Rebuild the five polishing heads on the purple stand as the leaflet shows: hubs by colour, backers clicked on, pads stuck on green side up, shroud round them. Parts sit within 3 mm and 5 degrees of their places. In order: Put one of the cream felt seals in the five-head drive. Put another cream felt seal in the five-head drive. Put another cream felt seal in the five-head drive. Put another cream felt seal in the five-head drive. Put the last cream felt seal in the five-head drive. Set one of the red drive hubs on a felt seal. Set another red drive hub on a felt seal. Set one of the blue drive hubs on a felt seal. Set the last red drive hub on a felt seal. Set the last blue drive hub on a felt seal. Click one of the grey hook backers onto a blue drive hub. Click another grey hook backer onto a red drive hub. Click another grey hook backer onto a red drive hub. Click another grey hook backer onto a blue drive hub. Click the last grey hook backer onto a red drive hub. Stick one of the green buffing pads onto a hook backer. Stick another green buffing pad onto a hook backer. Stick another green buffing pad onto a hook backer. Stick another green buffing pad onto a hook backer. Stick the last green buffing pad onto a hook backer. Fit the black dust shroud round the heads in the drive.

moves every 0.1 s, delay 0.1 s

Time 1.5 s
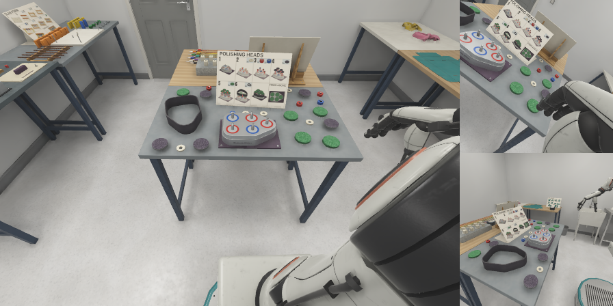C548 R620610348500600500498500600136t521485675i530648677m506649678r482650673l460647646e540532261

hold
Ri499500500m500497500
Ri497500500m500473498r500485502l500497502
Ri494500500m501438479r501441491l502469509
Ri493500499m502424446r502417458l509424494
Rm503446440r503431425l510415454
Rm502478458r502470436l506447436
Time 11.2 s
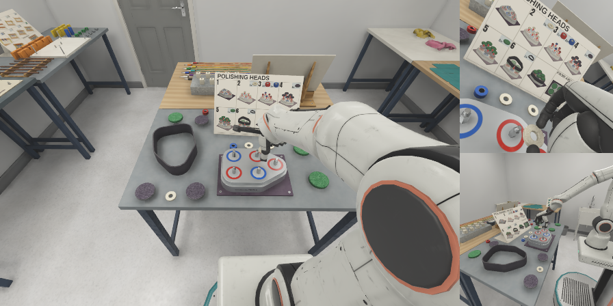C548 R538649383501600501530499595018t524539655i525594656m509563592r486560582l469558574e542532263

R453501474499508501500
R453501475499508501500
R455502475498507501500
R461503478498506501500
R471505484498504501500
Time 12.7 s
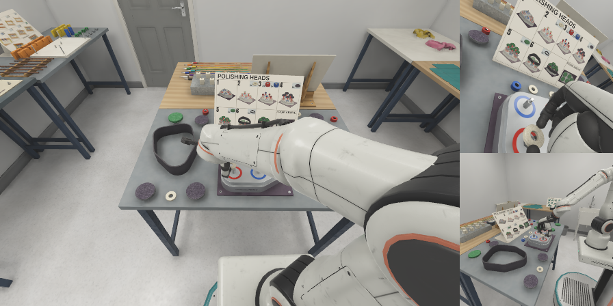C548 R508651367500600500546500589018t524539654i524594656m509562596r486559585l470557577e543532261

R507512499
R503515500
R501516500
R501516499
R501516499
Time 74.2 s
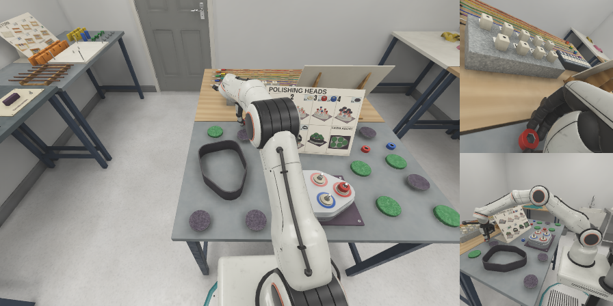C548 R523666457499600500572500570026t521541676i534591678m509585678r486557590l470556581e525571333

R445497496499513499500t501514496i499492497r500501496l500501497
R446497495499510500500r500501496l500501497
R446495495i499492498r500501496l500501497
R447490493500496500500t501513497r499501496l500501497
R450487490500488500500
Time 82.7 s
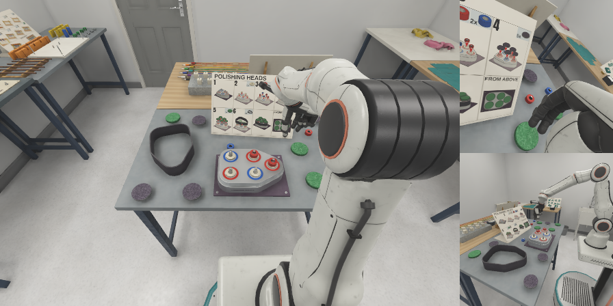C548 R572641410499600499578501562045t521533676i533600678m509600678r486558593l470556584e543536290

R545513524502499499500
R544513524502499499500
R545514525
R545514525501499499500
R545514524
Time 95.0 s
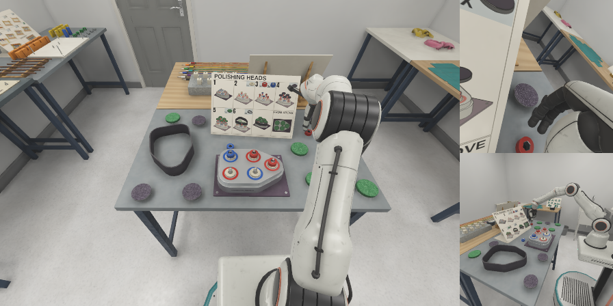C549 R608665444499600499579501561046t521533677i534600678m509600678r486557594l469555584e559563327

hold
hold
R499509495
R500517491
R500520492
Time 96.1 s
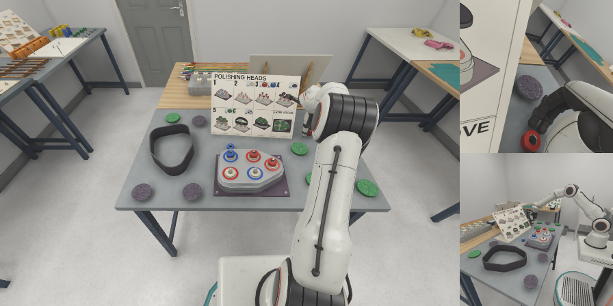C548 R609674442500600500579500561046t521533677i534600678m509600678r486557594l469555584e560565328

Rt501506500i500494500m500496500
Ri500494500m500496500
Rt500505500i500494500m500496500
R500500499t500505500i500494500m500496501
Rt500505500i500494500m500496501
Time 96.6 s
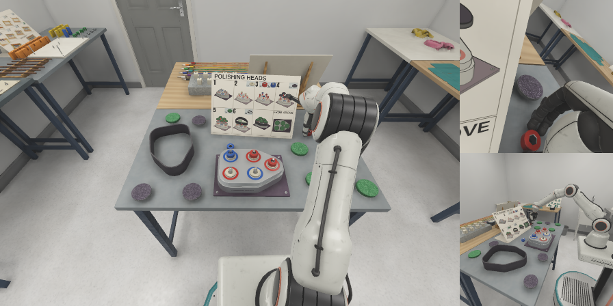C548 R609674442500600500580500561034t521538677i534592678m509594678r486557594l469555584e560565328

Rt500501500i500498500m500495500
Rm500494499
Rm500494499
Rt500503499i500497499m500499500
Rt500509498i499494498m500498499r500500499l501500499
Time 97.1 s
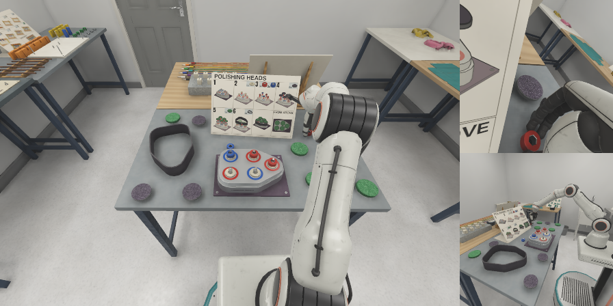C548 R609674442500600500580500561030t521538677i534590679m509588678r486557594l469555584e560564328

R499498498t501515497i499492498m500496498r500500496l501501496
R498488498t501518496i499491498m500494497
R494476496r500500496l501501496
R483470487500501500500i498490497m500493497r500500496l501501497
R470472477500503500500t502516496r500500496l501501497
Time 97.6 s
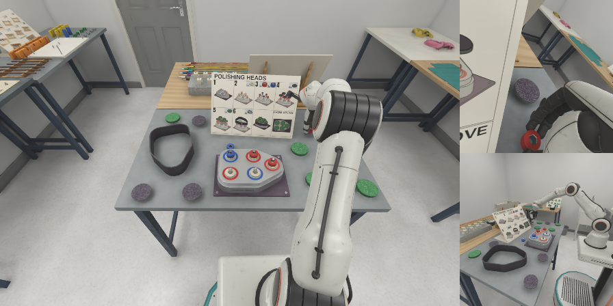C549 R607667441500600501580500560027t521540677i534589679m509588678r486557589l470557580e559562326

R462476471500504500500r500501496l500501497
R459481469499504500500r499501496l500501497
R459484469498504500500
R459484469498505501500r499501496l500501497
R459484469499505501500
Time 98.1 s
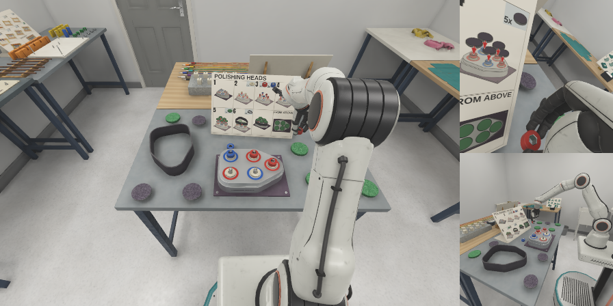C548 R586656426501600501584499554027t521540677i534589678m509588678r486557583l470558575e549548312

R459483468499504501500
R459484469498504501500t503517496r500502499l500500499
R459484469498504501500
R458484468498504500500
R459484469498504500500r500502499
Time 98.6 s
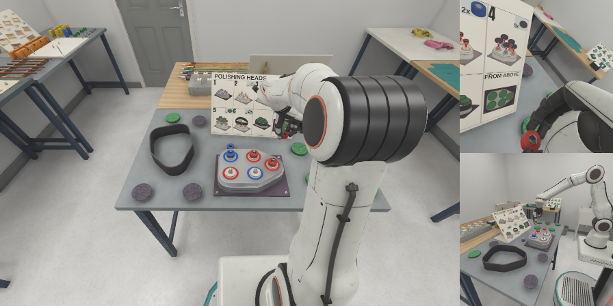C548 R563647409501600501588499547027t521540677i534589678m509588678r486560580l469559573e541539297

R459484469499505501500
R459484469499505501500
R458486468498504501500
R458490468498504501500
R457495468498504501500
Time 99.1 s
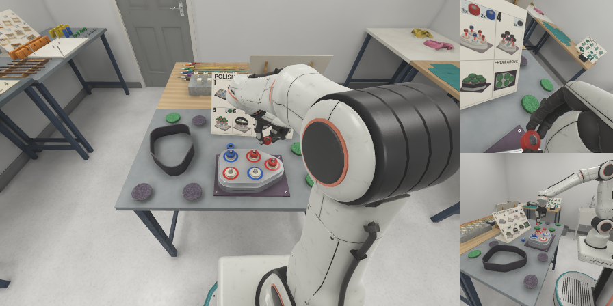C548 R541639393501600502592498539027t521540677i534589678m509588677r486561580l469559573e537535283

R458500468498504501500
R458504468498505502500
R459507468499505502500
R458508468499504501500
R460508470498504501500
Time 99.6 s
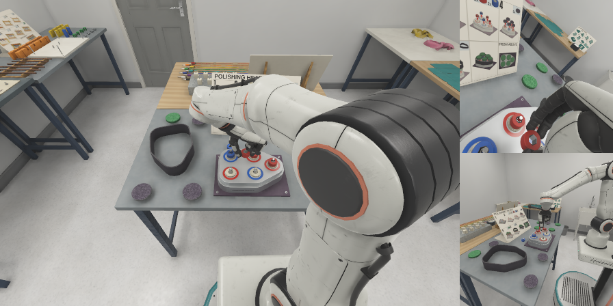C548 R517641375501600502595499531027t521540677i534589678m509588677r486561580l469559573e534534278

R470509477498503501500
R480508484
R491505492499501501500
R498502497
hold
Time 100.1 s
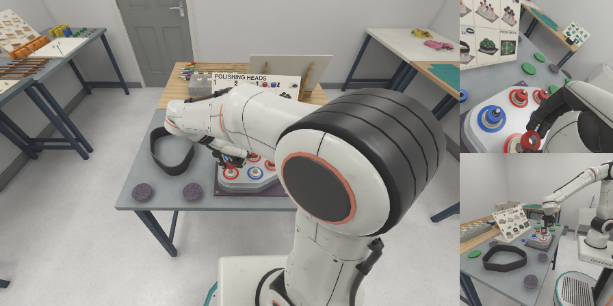C548 R505644367501600501596499527027t521540677i534589678m509588677r486561580l469559573e530534278

R501499500499500501500
hold
hold
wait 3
R502500499
hold
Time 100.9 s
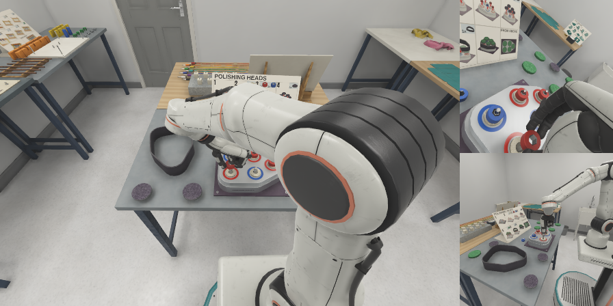C548 R505644367500600500596500527027t521540677i534589678m509588677r486561580l469559573e530534278

hold
hold
R502506500500501500500
R502512500500502500500
R502515500
R502515499
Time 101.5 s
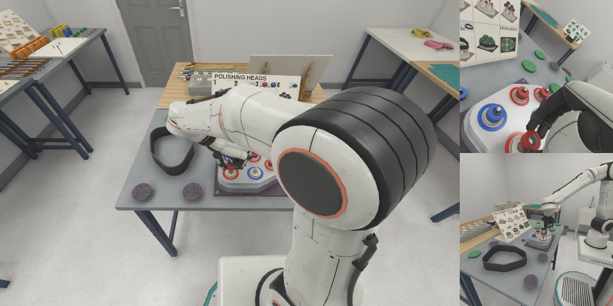C548 R506647367500600500597500525027t521540677i534589678m509588677r486561580l469559573e529535280

R501515499
R501514499m499495498
R501508499
hold
hold
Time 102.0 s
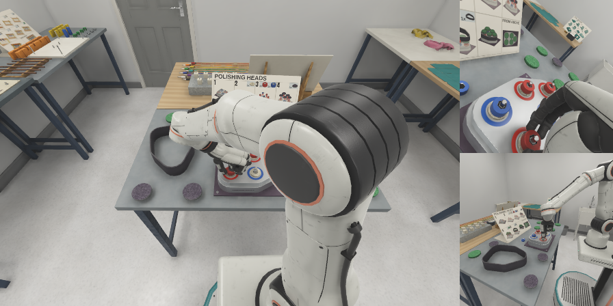C548 R506654367500600500597500525027t521540677i534589678m508588677r486561580l469559573e527536283

Rt502513497i499493498m500496499
R502500499t501504499i500498499m500499499
Rt500499500i500501500m500501500
Rt500499500i500501500m500501500
Rt500499500i500502500m500502500
R501497500t500498500i500502500m500503500
R501487501t500495500i500507500m500507500r500499502l500499502
R501478506500498500500t500493500i500508500m500509501r500500505l500499504
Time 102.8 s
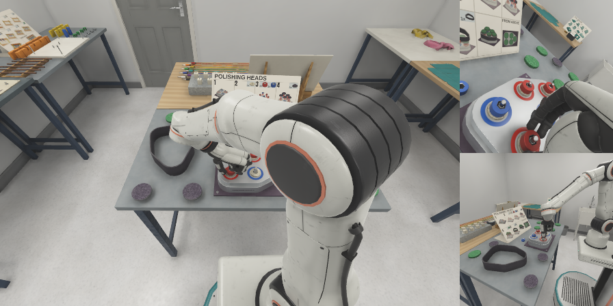C548 R506653367500600500597500525034t521537677i534592678m508591677r486561580l469559573e527536282

R501478521500494500500t500496500r500498505l501498504
R501483537500489500500t500500499r500495506l501498508
R501491547500486500500r500497506
R501497550501485500500t500501500r500498505l501499506
R500502551501485501500m501501500
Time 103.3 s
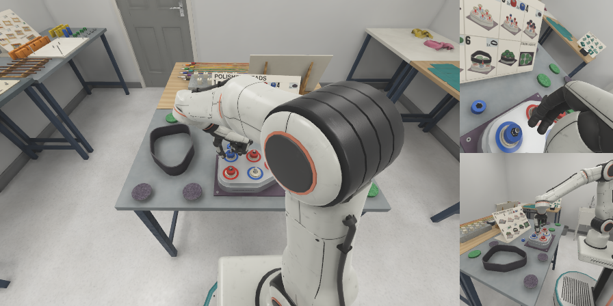C548 R506645384500600499591500542045t521533676i534600678m508599678r486556589l469556582e527536285

R500506550501485501500r500500503
R501514547502484500500
R501522544502484500500r500501502
R501530537502485501500r500501502
R500533530502487501500
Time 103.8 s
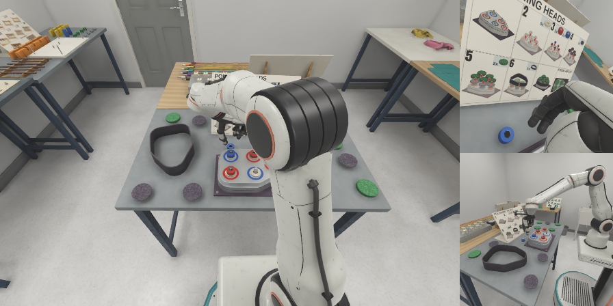C548 R506653410501600498575501566046t521533677i534600678m509600678r486557593l470555584e524542299

R500530518503492501500
R500523508
R501512501502499501500
hold
hold
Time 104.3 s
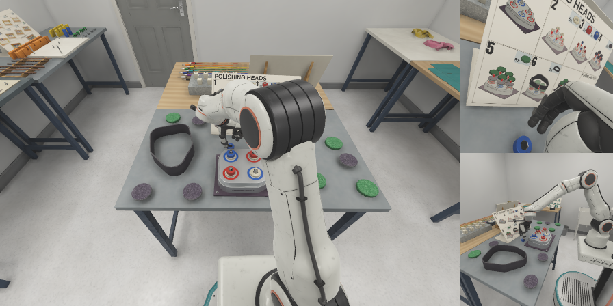C548 R506665417500600499567500574046t521533677i534600678m509600678r486557594l470555584e522547308

hold
R500510498
R500519497
R501521497
R501516498
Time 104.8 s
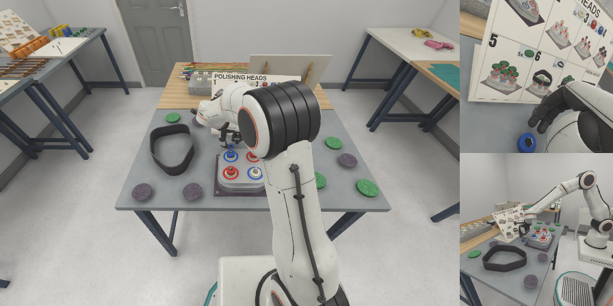C548 R506670417500600500567500574046t521533677i534600678m509600678r486557594l470555584e521548309

R501508499
hold
Ri499500500
R501500499
Rt500504500i500497500m500497500
Rt500506500i500495500m500494500
R501499499i500495500
Rt500506500i500495500m500494500
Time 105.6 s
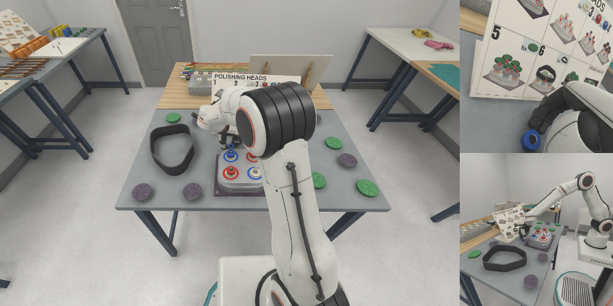C548 R506674417500600500567500574040t521535677i534597678m509597678r486557594l470555584e521550311

Rt500505500i500495500m500494500
Rt500505500i500495500m500494500
Rt500501500i500499500m500494500
Rt501507498i500498499m500498499r500500499
Rt501513496i499495498m499496497r500500496l500501497
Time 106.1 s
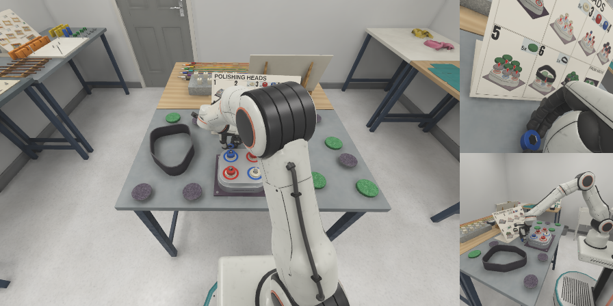C548 R506673417500600500567500574030t521539677i534591679m509589679r486557594l470555584e521550311

Rt501516496i499494498m499495497l501501496
Rt501511498i499495499m499495498r500500496
R501497499t501510498m500495498r500500496l501501497
R501488498r499500496l501501497
R502476497r499500496l500501497
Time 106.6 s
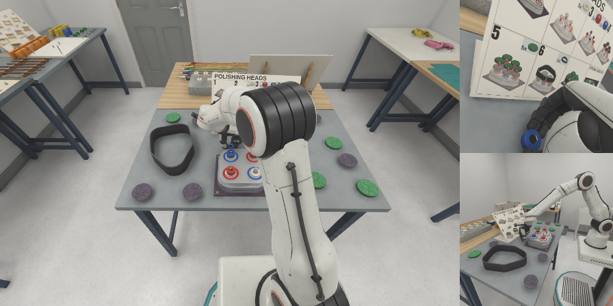C548 R506673417500600500567500574028t521541677i534592678m509590678r486557589l470557580e521550311

R504464493t501511497i499494498r500501496l500501497
R507457487r500501496l500501497
R510454481t501512497r500501496l500501497
R513459475t501513497i499493499m500494498l500501497
R516466468t501515496i499492498m500493497r500502498
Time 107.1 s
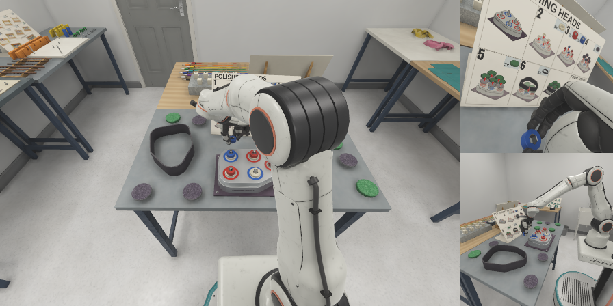C548 R508655412500600501568500574028t521541677i534591678m509590678r486558582l469559575e526542299

R519475461
R521486457r499502499
R522494455r499502499
R523499454
R523500453
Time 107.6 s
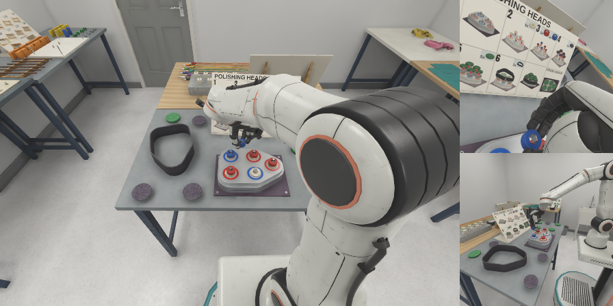C548 R518643391499600501567500574027t521541676i534591678m509589677r486560580l469559573e536533277

R522500455
R521501459
R516503467
R511504477
R506504489
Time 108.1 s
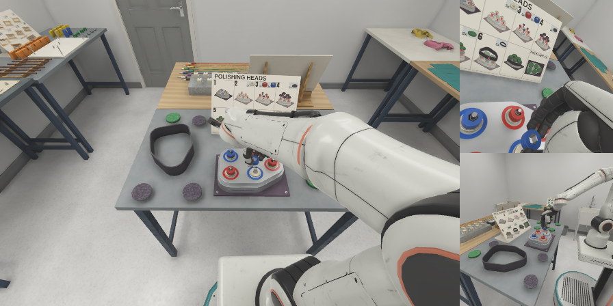C548 R529643369499600501567499574027t521541676i534591678m509589677r486561580l469559572e545532255

hold
hold
hold
R500506500499501499500
R500513500
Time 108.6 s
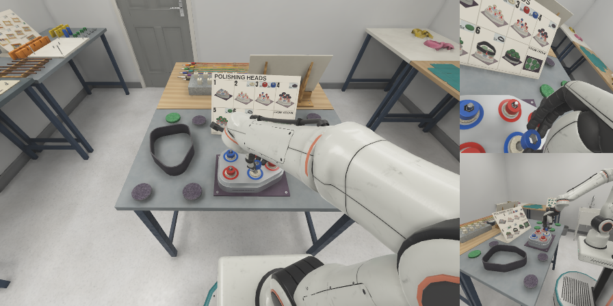C548 R530645366500600500568500574027t521541676i534591678m509589677r486561580l469559572e546532253

R500516500500501500500
R501515500
R501514500
R501514499
R501508499
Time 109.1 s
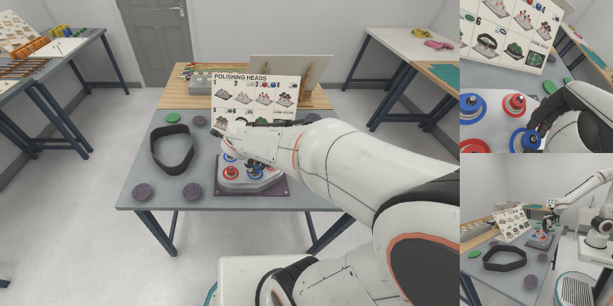C548 R530653367500600500568500573027t521541676i534591678m509589677r486561580l469559572e543532259

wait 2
Rt501507498i499496499m500497499
R500500500t500499500i500499500m500499500
Ri500501500m500501500
Rt500499500i500502500m500502500
Rt500499500i500503500m500503500
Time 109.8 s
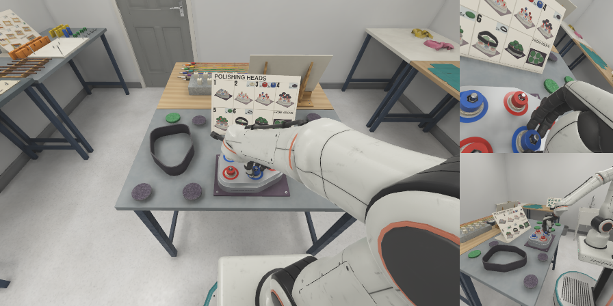C548 R530654367500600500569500573030t521539677i534592678m509590678r486561580l469559572e543532260

R500498499t500498500i500503500m500503500
R499488499t500492500i500508500m500511500r500499502l501498503
R495477499t501487500i500513500m500515500r500497509l501497505
R481473495t501484500i500516500m500517500r500499507l501497508
R466476491t501483500i500517500m500517500r500499503
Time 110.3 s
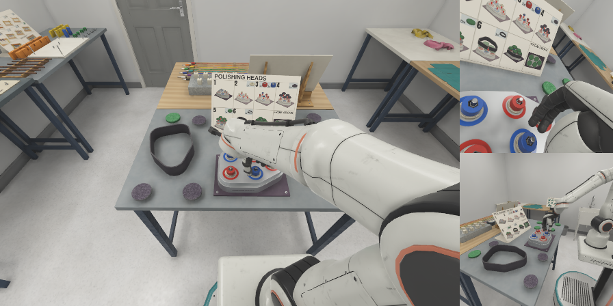C548 R528648366500600500569500573054t521529677i534604678m509604678r486558586l469557577e544532257

R456482490t500484500i500515500m500515500r500500503l500500504
R451488489t500490500
R449496489499499501500r500500503l501500503
R451504489r500500503l501500502
R452513489r500500503l501500502
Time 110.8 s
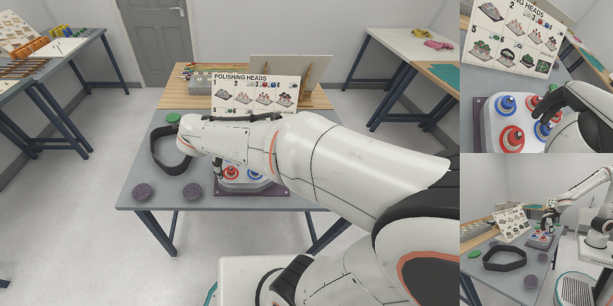C548 R503641361501600501568499573089t521511677i534622678m509622678r486558590l469556583e544532260

R453520489r500499502
R457526490499499501500r500499502
R459530490
R461531490
R464529491
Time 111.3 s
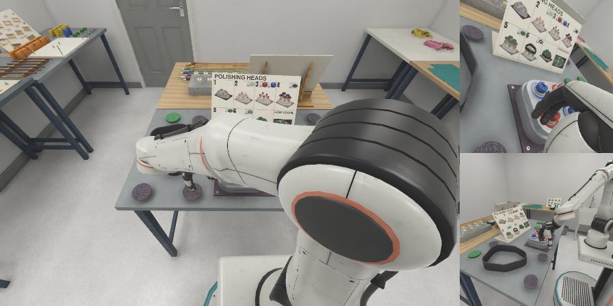C548 R479654355501600500568499573090t521511677i534622678m509622678r486557594l470556584e529533272

R473525493
R483519496
R493511498
R499503499
hold
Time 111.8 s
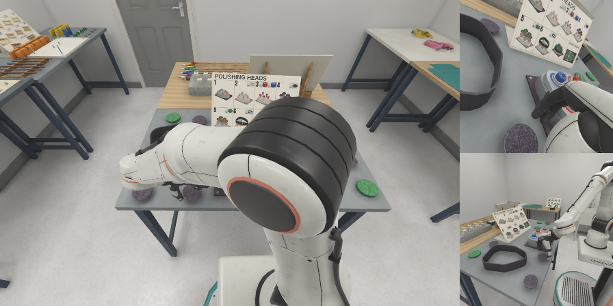C548 R468664353501600500568499573090t521511677i534622678m509622678r486557594l470556584e517537279

hold
R500508502
R499517504
R499519503
R500515501
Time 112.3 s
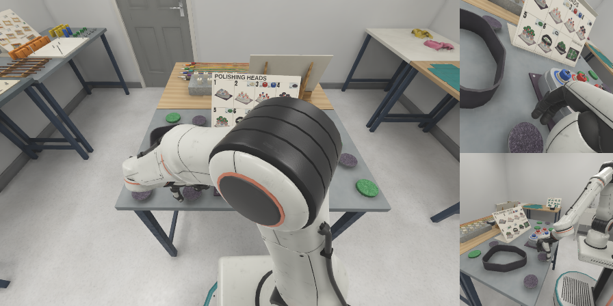C548 R467669354500600500568500574090t521511677i534622678m509622678r486557594l470556584e515538280

R502508499
R502502499
hold
hold
Rt500503500i500497500m500497500
R500500500t500505500i500495500m500495500
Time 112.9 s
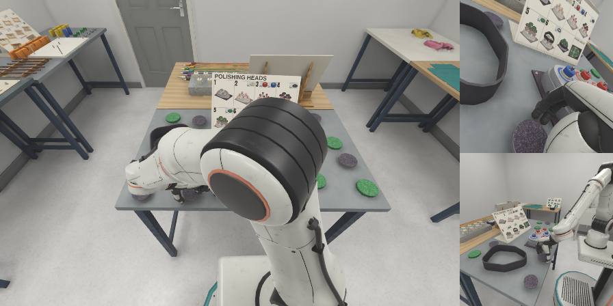C548 R467672354500600500568500574090t521511677i534622678m509622678r486557594l470556584e513539282

Ri500495500
Rt500504500i500495500m500495500
Rt500504500i500495500m500495500
Rt500504500i500495500m500495500
Rt500504500i500495500m500495500
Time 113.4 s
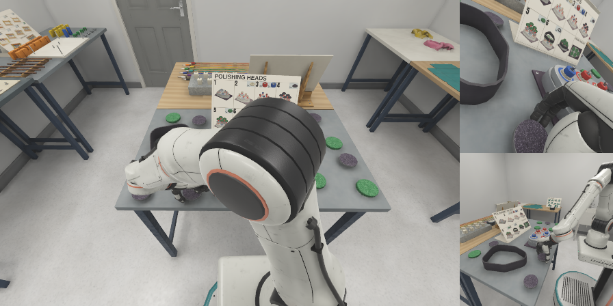C548 R467672354500600500568500574075t522517677i534614678m509614678r486557594l470556584e512540282

Rt500499500i500501500m500495500
Rt501515499i499493500m500494499r500500498l500500499
Rt502532495i498486498m499488497r500500496l500500496
R502497499t503546490i498479497m499481495r500500496l501500496
R503487500i498479496r500500496l501501496
R506475501t503545489i498476496m500478494r500500496l501501496
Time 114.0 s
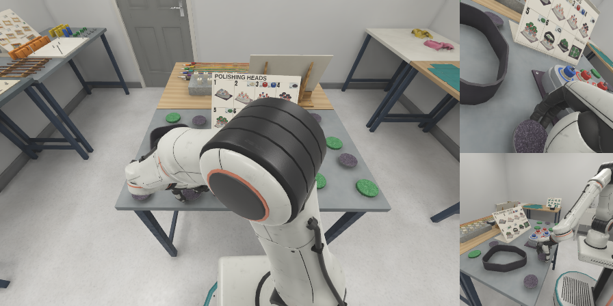C548 R467672354500600500568500574070t522520677i533612678m508611678r486557590l470556581e513539282

R516465503500499500500r500501496
R527460505500498500500r500501496l500501497
R535461506r500501496l500501497
R539464507500499500500
R540466508500498499500r499501496l500501497
